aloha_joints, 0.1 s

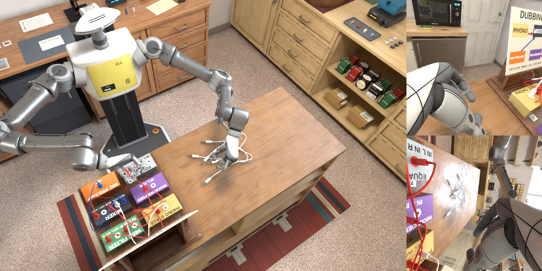R joints 79 68 -72 116 104 -23 -77, 665 -93 216, 75 36 -56, -43 90 1, 12, tips 16 31 122, 18 71 124, 7 46 80, -11 43 72. L joints 49 51 -26 91 82 -62 40, 736 233 158, -8 -66 -74, -99 13 0, 12, tips 16 -31 122, 18 -71 124, 7 -47 80, -11 -43 71. Torso joints 680. Base. Camera 1228 -121 1288, -48 28 -83, 48 88 2
[0.847, 0.898, -0.445, 1.582, 1.436, -1.077, 0.694, 0.12, 0.016, -0.031, 0.122, 0.018, -0.071, 0.124, 0.007, -0.047, 0.080, -0.011, -0.043, 0.071, 1.377, 1.191, -1.253, 2.024, 1.818, -0.400, -1.342, 0.12, 0.016, 0.031, 0.122, 0.018, 0.071, 0.124, 0.007, 0.046, 0.080, -0.011, 0.043, 0.072, 0.680, 0.000, 0.000, 0.000]

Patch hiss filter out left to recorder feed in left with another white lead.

[0.841, 0.905, -0.441, 1.601, 1.435, -1.077, 0.704, 0.11, 0.016, -0.030, 0.122, 0.017, -0.070, 0.124, 0.007, -0.047, 0.080, -0.011, -0.043, 0.071, 1.382, 1.200, -1.257, 2.039, 1.807, -0.395, -1.327, 0.11, 0.016, 0.030, 0.122, 0.017, 0.071, 0.124, 0.007, 0.047, 0.080, -0.011, 0.043, 0.071, 0.680, 0.033, 0.009, 0.031]
